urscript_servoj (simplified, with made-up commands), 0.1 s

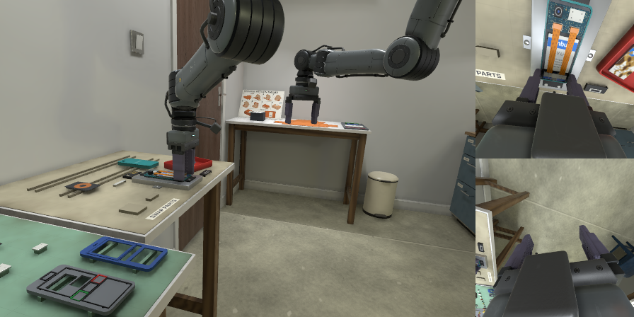R joints 8 -4 -12 89 -14 -98 27, 462 -120 165, 0 0 -100, 0 -100 0, 94. L joints -20 0 14 95 -18 -75 63, 288 318 32, 0 0 -100, 86 -50 0, 53. Torso joints 647. Base. Camera -489 376 268, 94 -26 -24, -25 -97 4
right: servoj([0.1331, -0.0633, -0.2176, 1.5573, -0.2459, -1.7050, 0.4681])
right: rq_move(0)
left: servoj([-0.3435, -0.0034, 0.2462, 1.6621, -0.3056, -1.3164, 1.1065])
left: rq_move(111)
set_torso([0.647])
set_base([0.000, 0.000, 0.0000])

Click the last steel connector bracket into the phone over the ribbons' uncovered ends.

left: servoj([-0.3488, -0.0165, 0.2636, 1.6937, -0.3176, -1.3414, 1.0999])
